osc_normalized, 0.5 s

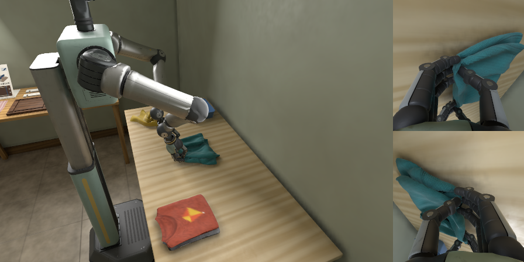R 390 -82 43, 38 6 -92, -93 3 -38, 0, tips 0 -4 143, 23 1 144, 0 13 148, -23 1 144. L 389 65 43, 38 -7 -92, 93 3 38, 3, tips 0 7 142, 23 -6 144, 0 -14 147, -23 -7 144. Base. Camera 131 -1022 897, 28 77 -57, 94 -34 0

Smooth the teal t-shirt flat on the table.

[-0.055, -0.004, -0.079, 0.000, 0.000, 0.000, 1.00, 0.000, 0.000, 0.000, 0.000, -0.008, 0.000, 0.000, 0.000, 0.000, 0.000, -0.005, -0.006, -0.052, 0.004, -0.082, 0.000, 0.000, 0.000, 1.00, 0.000, 0.000, 0.000, 0.000, 0.000, 0.000, 0.000, 0.000, 0.000, 0.000, 0.000, 0.000, 0.000, 0.000, 0.000]
